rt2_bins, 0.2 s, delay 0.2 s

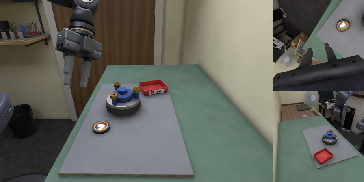R 461 -166 181, -26 -48 -84, 77 42 -48, 38. Camera 496 -613 365, 25 85 -46, 95 -30 -3

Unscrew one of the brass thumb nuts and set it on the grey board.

0 143 137 124 138 95 61 168
